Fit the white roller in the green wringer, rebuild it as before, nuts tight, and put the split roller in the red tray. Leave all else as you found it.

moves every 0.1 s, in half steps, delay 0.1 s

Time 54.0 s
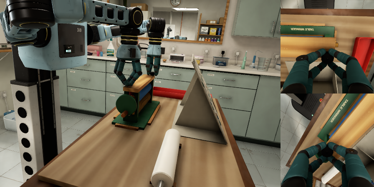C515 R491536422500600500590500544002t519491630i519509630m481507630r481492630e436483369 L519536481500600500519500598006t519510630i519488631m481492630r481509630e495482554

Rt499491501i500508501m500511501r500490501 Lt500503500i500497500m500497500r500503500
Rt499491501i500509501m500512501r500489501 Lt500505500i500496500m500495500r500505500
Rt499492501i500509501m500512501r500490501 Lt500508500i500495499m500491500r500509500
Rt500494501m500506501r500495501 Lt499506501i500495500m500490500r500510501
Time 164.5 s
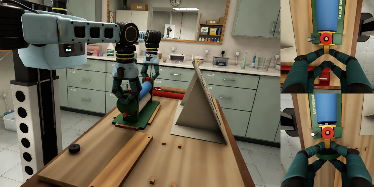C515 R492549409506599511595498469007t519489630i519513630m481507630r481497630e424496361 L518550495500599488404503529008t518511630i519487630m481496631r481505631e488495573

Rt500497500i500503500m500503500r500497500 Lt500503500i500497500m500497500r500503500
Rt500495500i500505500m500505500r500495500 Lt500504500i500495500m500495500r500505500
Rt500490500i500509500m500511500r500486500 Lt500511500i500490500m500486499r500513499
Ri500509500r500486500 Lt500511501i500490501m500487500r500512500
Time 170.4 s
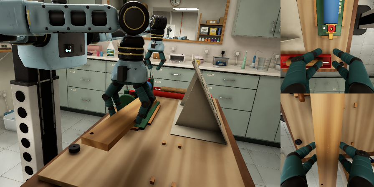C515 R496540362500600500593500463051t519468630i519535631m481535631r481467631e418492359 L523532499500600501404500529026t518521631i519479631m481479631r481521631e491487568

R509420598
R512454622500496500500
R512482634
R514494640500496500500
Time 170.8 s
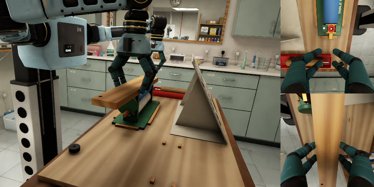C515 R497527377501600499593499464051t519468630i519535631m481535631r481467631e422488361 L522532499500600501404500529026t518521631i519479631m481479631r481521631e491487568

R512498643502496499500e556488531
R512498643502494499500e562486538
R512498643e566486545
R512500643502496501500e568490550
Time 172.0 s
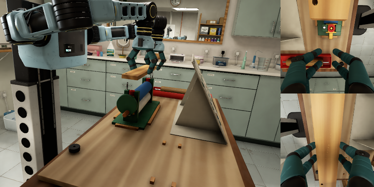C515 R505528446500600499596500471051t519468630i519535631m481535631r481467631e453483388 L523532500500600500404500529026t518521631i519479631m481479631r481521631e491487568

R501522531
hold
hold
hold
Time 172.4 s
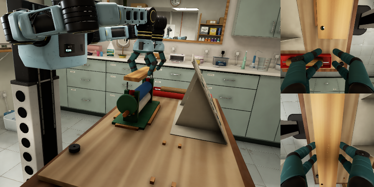C515 R505531452500600500596500472051t519468630i519535631m481535631r481467631e456484393 L523532500500600500404500529026t518521631i519479631m481479631r481521631e491487568

hold
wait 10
R495502497500498500500
R494508495
R494510495
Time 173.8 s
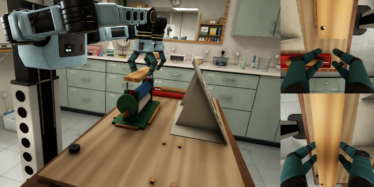C515 R505531452500600500596500472051t519468630i519535631m481535631r481467631e456485393 L523532500500600500404500529026t518521631i519479631m481479631r481521631e491487568

R496512495
R497510497
R498510499
R496510499t499529491
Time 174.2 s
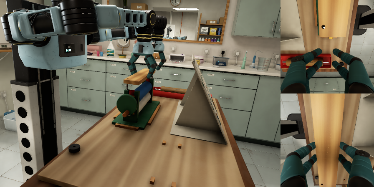C515 R505533451500600500596500472051t519468630i519535631m481535631r481467631e456486393 L523532500500600500404500529026t518521631i519479631m481479631r481521631e491487568

R496508499
R496506499
hold
hold
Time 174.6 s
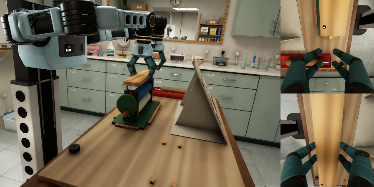C515 R505535451500600500596500472051t518468630i519535631m481535631r481468631e456486392 L523532500500600500404500529026t518521631i519479631m481479631r481521631e491487568

hold
R498508499
R498518499
R498528499
R498530499t500522494i500463487m500463487r500536487
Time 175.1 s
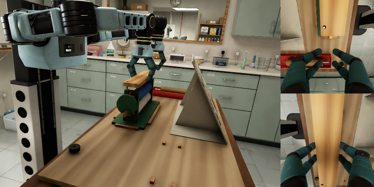C515 R505537451500600500596500472051t518468630i519535631m481535631r481468631e456487392 L523532500500600500404500529026t518521631i519479631m481479631r481521631e491487568

R498522499t500508499i500486498m500487498r500513498
Rt500499500i500501500m500501500r500499500
Rt500497500i500503500m500503500r500497500
Rt500495500i500505500m500505500r500495500
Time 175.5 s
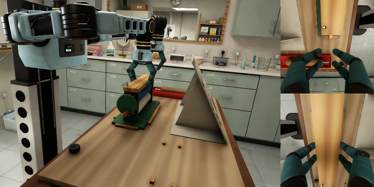C515 R505541451500600500596500472053t518466630i519536631m481536631r481466631e456489392 L523532500500600500404500529026t518521631i519479631m481479631r481521631e491487568

Rt500491500i500509500m500509500r500490500
hold
R498500501i500504500m500503500r500494500
Ri500500499r500498500
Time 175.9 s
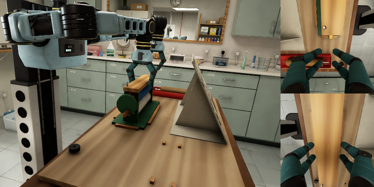C515 R505541451500600500596500472068t518458631i519543631m481543631r481459631e456489392 L523532500500600500404500529026t518521631i519479631m481479631r481521631e491487568

Rt500500501i500499500
Ri500499500
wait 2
R498482499 L496502507500490500500m500501500r500499500
R494462495 L494508514500476500500t500497499i500506498m500506498r500494498
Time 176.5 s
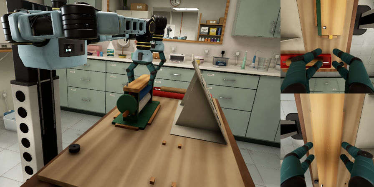C515 R505540452500600500596500472070t518457631i519543631m481543631r481457631e456489392 L523532500500600500404500528026t518521631i519479631m481479631r481521631e490487568

R488436481500502500500 L490514528500458500500t500501500i500500501m500501500r500499500
R476426461500506500500t500505500i500494500m500494500r500506500e476462470 L485520540500442500500t500497500i500505499m500505499r500495499
R460440431500512500500t500511500i500488500m500488500r500512500 L482524550500428500500t500501501i500498501m500498501r500502501
R445464404500516500500t500511500i500488500m500488500r500512500 L481528554500420500500
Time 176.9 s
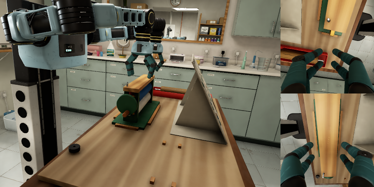C515 R503531448500600500596500471066t518459631i519541631m481541631r481459631e455485390 L521534505500600500400500504022t518520631i519482631m481482630r481517630e489488572

R438486385500520500500t500512500i500488500m500488500r500512500 L481528554500416500500
R433498378498520501500t500512500i500488500m500488500r500512500 L481530554502416499500i500499500
R431502377499520502500t500512500i500488500m500488500r500512500 L482530556502414499500
R432504379499520502500t500508498i500488498m500488498r500512498 L480530558500414500500e459506544
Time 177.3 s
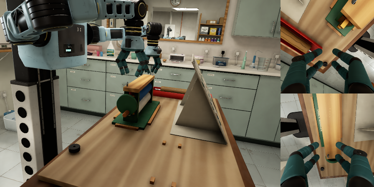C515 R493528430501600500592499461037t518474632i519527631m481527631r481473631e443484375 L519540514500600500410500457024t518520631i519480631m481481631r481519631e483491580

R432508379499522502500t500504500i500496500m500496500r500504500 L480530558500414500500
R432516381499522502500t500509498i500489497m500489497r500511497 L480530558500414500500
R431528383499522502500t500516494i500479491m500478491r500522491 L482530558500414500500
R429540386499522502500t500499501i500501501m500501501r500499501e383522454 L482530558500414500500
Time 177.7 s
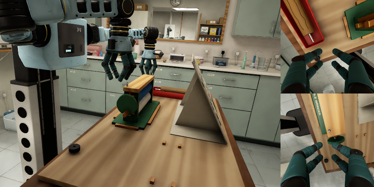C515 R483530410501600500587500450017t518483630i519517630m481517630r481483630e426487363 L516545524500600500441500419024t518520631i519480631m481480631r481520631e476493588

R431554391498522501500 L480530558501414502500
R433564397498520501500t500490504 L480530558501414502500
R434572401500520500500t500496501m500507502 L480530556502416499500
R435576405500520500500 L482532556502416499500
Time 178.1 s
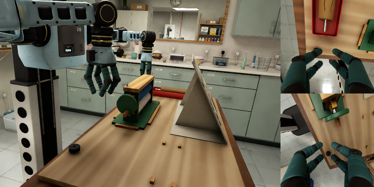C515 R472539392501600500580500440021t518481632i519518631m481518631r481481631e407491356 L513550533500600499487499401024t518520631i519480631m481480631r481520631e468495594

R436580407498522501500r500499500 L484534551502416499500
R440582412498520501500 L485540546500418500500
R448590426499516502500 L488552541500434500500
R460594443498512501500 L490566535500456500500
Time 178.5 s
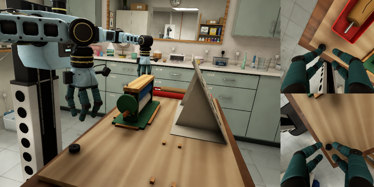C515 R462553376500600500572500431023t518480631i519520631m481520631r481480631e389496355 L510556542500600500534500406024t518520631i519480631m481480631r481520631e460496598

R475586466 L492566523502476499500
R487568483 L496556514
R494542494 L495534506
R496520499500500500500 L497516503
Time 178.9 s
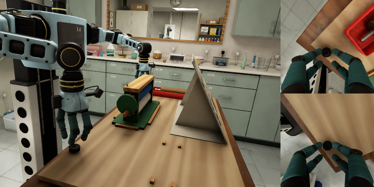C515 R458567370500600500569500428023t518480631i519520631m481520631r481480631e384497356 L509567546500600500548500412024t518520631i519480631m481480631r481520631e457497600

hold
R498500501
hold
hold
R500512500 L498512501498502501500
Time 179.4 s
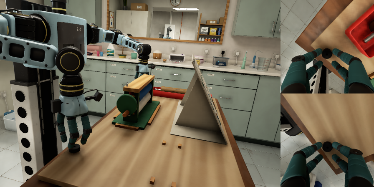C515 R458568370500600500569500428023t518480631i519520631m481520631r481480631e384498356 L509568546500600500548500412024t518520631i519480631m481480631r481520631e457497600

R498524501500502500500 L496526501
R498534501 L496536501
R498534501 L496534501
R498524501 L496524501
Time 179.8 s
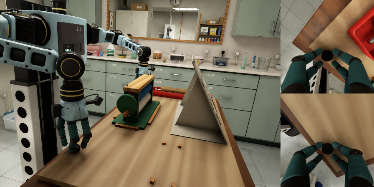C515 R458573370500600500569500427023t518480631i519520631m481520631r481480631e385498356 L509573546500600500547500412024t518520631i519480631m481480631r481520631e458498599

hold
R498504501
Rt500506500i500495500m500494500r500505500 Lt500495500i500504500m500505500r500495500
hold
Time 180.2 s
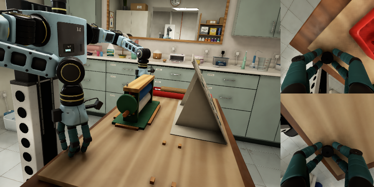C515 R458574370500600500569500427023t518480631i519520631m481520631r481480631e385498356 L509574546500600500547500412024t519520631i519480631m481480631r481520631e458498599

Ri500495500r500505500 Lt500494500i500504500m500506500
Rt500506500i500495500m500494500r500505500 Lt500494500i500504501m500506500r500494500
Ri500495500m500495500r500505500 Lt500494500i500504501m500503500r500495500
Rt500503500i500497500m500498500r500503500 Lt500494499i500505500m500501499
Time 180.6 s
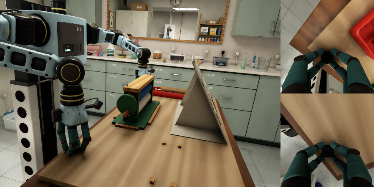C515 R457574370500600500569500427010t518487632i519514631m481513631r481487631e385498356 L509574546500600500547500412013t519515632i519485631m481485632r481513631e458498599

Rt500505498i500494498m500494498r500505498 Lt500497499i500502499m500504499r500498499
Rt500508497i500490496m500490496r500509496 Lt500495498i500506497m500509497r500494497
Rt500509496i500487494m500487494r500512495 Lt500494497i500510496m500512496r500491496
Lt500493497i500512495m500511495r500490495
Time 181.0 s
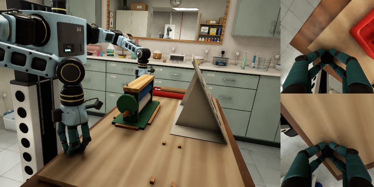C515 R458574370500600500569500427006t518489631i519512631m481510631r481489630e385499356 L509574546500600500547500412009t519512631i519487631m481488631r481510630e458498599

Lt500493497m500511496r500490496
Lt500494498i500509497m500509497r500491497
Lt500495498i500508497m500507497r500493497
hold
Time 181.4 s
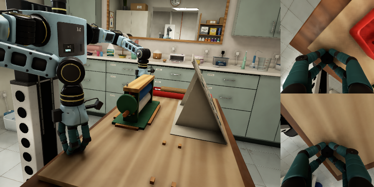C515 R458574370500600500569500427005t519490631i519511630m481510630r481489630e385499356 L509574546500600500547500412007t519511630i519488630m481490630r481510630e458498599

Lm500507497
hold
hold
R499498502
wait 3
R500486500 L500482500
R500470500 L499460498
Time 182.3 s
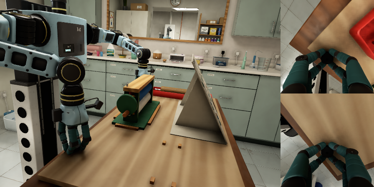C515 R458574371500600500569500427005t519490631i519511630m481510630r481489630e385499356 L509574546500600500547500412007t519511630i519488630m481490630r481510630e458498599

R501446502 L500426492
R500428508500498500500 L501402483500496500500
R507416517500492500500 L503402468500470500500i500509496m500509496r500492496
R517412528500482500500 L507416454500442500500t500494498i500510496m500510496r500490496
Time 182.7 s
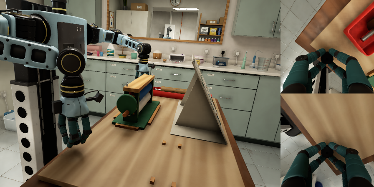C515 R458567371500600500569500427005t519490631i519511630m481510630r481489630e384498356 L509565545500600500548500412007t519511630i519488630m481490630r481510630e457497600

R528422544500468500500 L510434436500418500500t500493498i500512496m500512495r500489496
R536434556500454500500e530498497 L513446425500408500500e563486466
R541444567500446500500 L513452419498404501500
R543450573501444502500 L512454415498402501500t499493497i500511495
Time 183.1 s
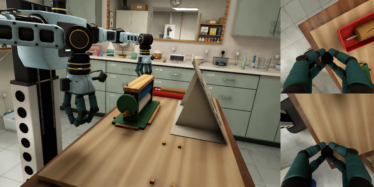C515 R462554377501600500579499439005t519490631i519511630m481510630r481489630e388496355 L511552535500600500578500437006t519511631i519488631m481490630r481509630e464496596

R546452576501444502500 L512456415498400501500
R547454578500444500500 L512456415498400501500
R547454578500442500500 L511458413498400501500
R546454576500442500500e584458514 L511458413498400501500e559474434
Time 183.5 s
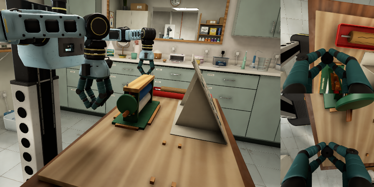C515 R470545389500600500595500468005t519490631i519511630m481510630r481489630e402497355 L513545521500600500599500489006t519511631i519489631m481490630r481509630e475493588

R547452578502442499500e584450520 L511456413500400500500e558468430
R546452576500444500500 L512456415500400500500
R546452576502444499500 L512456415500400500500
R546452576501444498500 L514456414498400501500
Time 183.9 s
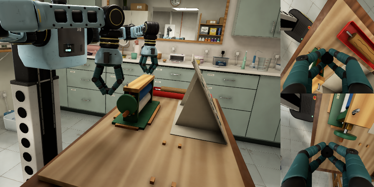C515 R478538402500600500600500501005t519490631i519511630m481510630r481489630e416491358 L515538507500600500589500545006t519511631i519489631m481490630r481509630e485489577

R546454576501444498500 L513456412498400499500
R546456576500444500500 L512458415498402499500
R540468569500448500500 L510464422499404498500
R534486557500456500500 L508476431500412500500e519472432
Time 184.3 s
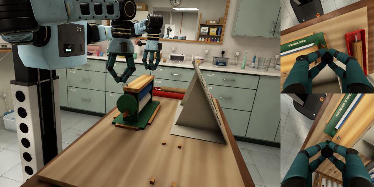C515 R486530415500600500594500533005t519490631i519511630m481510630r481489630e430487364 L518531492500600500551500586006t519511631i519489630m481490630r481509630e492485564

R522508537501472498500 L505500448498438501500e513488452
R510522520501486498500 L503520468498466499500
R502520508e505506503 L500524485
Re500498500 Lt500496498i500507497m500507497r500493497
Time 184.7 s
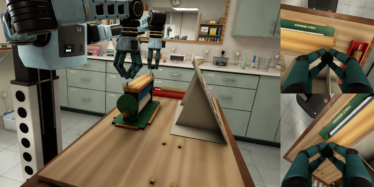C515 R491530422500600500586500551005t519490631i519511630m481510630r481489630e437487369 L519529482500600500513500599006t519511631i519489630m481490630r481509630e495482555

hold
L498500501500500500500
L498500501
hold
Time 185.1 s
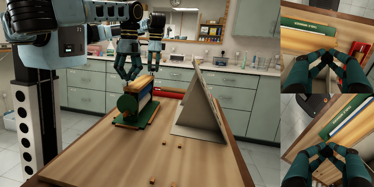C515 R491531422500600500586500551005t519490631i519511630m481510630r481489630e437487369 L519531481500600500511500599007t519511630i519488631m481490630r481509630e495482554

R498500501
R496502501 L498502501
R496506501501500502500 L498504501
R496510499 L498508501
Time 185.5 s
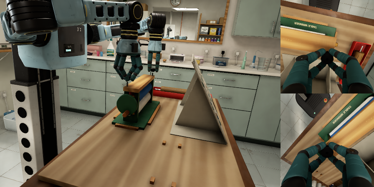C515 R491532422500600500586500551005t519490631i519511630m481510630r481489630e437487369 L519532481500600500511500599007t519511630i519488631m481490630r481510630e495483554

R498512499i501489495m501490496r501511495 L498512501
R498512501 L499512502
R498512501 L499514502
R498512501 L498512501
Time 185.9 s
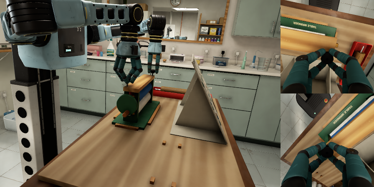C515 R491533422500600500586500551005t519490631i519511630m481510630r481489630e437487369 L520534481500600500511500599007t519511630i519488631m481490630r481510630e495483554

R498498501 L498498501
hold
hold
hold
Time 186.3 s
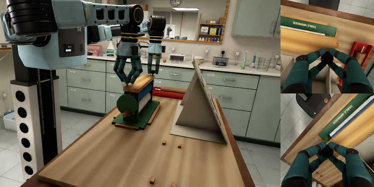C515 R491534422500600500586500551005t519490631i519511630m481510631r481490630e437488369 L520534481500600500511500599007t519511630i519488631m481490630r481510630e495483554

hold
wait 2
R496502501 L498502501
R496506501 L498504501501500502500
R496508501 L498508501
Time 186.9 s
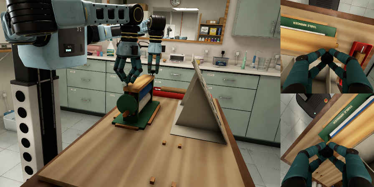C515 R491534422500600500586500551005t519490631i519511630m481510631r481490630e437488369 L520534481500600500511500599007t519511630i519488631m481490630r481509630e496484554

R496510501499500498500 L496510501
R496510501 L496510501
R496512501 L496510501
hold
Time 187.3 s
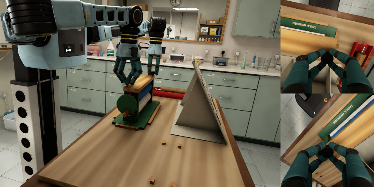C515 R491535422500600500586500551005t519490631i519511630m481510631r481490630e436488369 L520536481499600500511500599007t519511630i519488630m481490630r481510630e496484554

hold
Ri501488495m501489495r501510496 Li501508497m501509496r501491496
Lt499494498i501509496m501510495r501490495
Li501511496m501512495r501489495
Lt499493498i501511496m501512495r501489495
R496502501500514500500i501487494m501487494r501511495 L498502501500512500500i501512495m501513494r501488494
R496502501500554500500i501487494m501487494r501512495 L498502501500554500500t500492497i501512495m501513494r501488494
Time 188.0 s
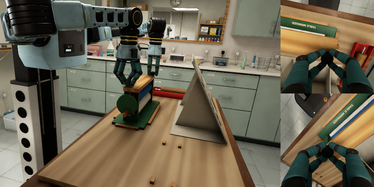C515 R491536422501600500586499551004t519490630i519511630m481510631r481490630e436489369 L519536481499600500511500599006t519511630i519489630m481491630r481509630e496484554

R496502501500596500500i501487494m501487494r501512495 L496502501500596500500i501512495m501513494r501488494
R496500501501626502500i501487494m501487494r501511495 L496502501500626500500i501512495m501513494r501488495
R496500501501638502500i501487494m501487494r501511495e501490502 L496502501500638500500t499493497i501513495m501513494r501488495
R496502501500642500500 L496502501500642500500
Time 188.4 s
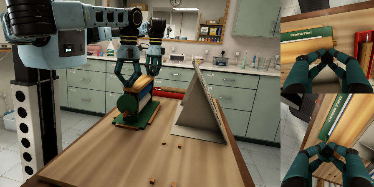C515 R491536422500600500600500501004t519490630i519511630m481510631r481490630e437488369 L519536481499600500560500580006t519510630i519489630m481491630r481509630e496486554

R496502501500642500500 L497502503500642500500
R496502501502642499500 L497502503500644500500
R496502501502642499500 L497502503500644500500e501504498
R496500501500642500500 L497502503500644500500
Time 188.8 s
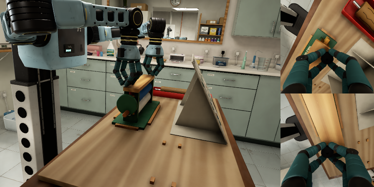C515 R491536422500600500577500436004t519490630i519511630m481510630r481490630e436487369 L519536481500600500598500522006t519510630i519489631m481491630r481509630e496487554

R496500501500642500500 L499502502498642501500
R496502501500642500500e501490502 L499502502498642501500
R496502501500642500500 L499502502500642500500
R496502501500644500500 L499502502500642500500
